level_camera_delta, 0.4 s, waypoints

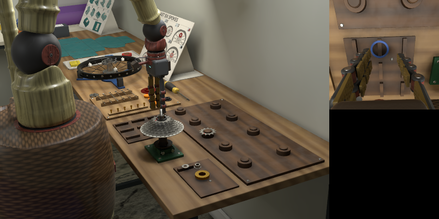R -54 602 1504, -1 100 -1, 41 -1 -91, 50. Camera 1487, -2 38 92, 100 6 0

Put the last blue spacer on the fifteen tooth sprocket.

R499533511502500500500
